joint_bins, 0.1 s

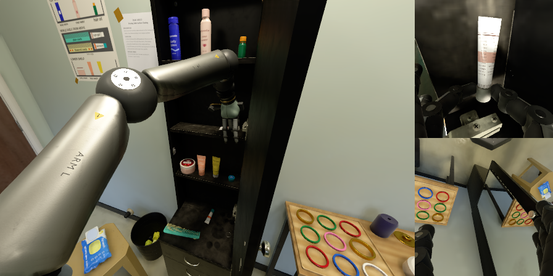R joints 27 121 37 135 -71 68 51, 279 -243 656, 21 32 -93, -44 87 20, 126, tips 0 -75 145, 23 74 147, 0 74 147, -23 74 147. L joints 129 6 -122 48 -64 39 -48, 757 80 619, 42 -22 -88, 89 -11 45, 14, tips 0 17 144, 23 -83 143, 0 -15 146, -23 -78 145. Torso joints 690. Base. Head 17 25. Camera 142 26 847, 86 27 -43, 30 -95 0

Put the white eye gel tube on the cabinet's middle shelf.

128 128 128 128 128 128 128 255 128 128 128 128 128 128 128 128 128 128 128 128 127 129 129 130 128 126 129 0 128 128 128 128 128 128 128 128 128 128 128 128 128 128 128 128 128 128
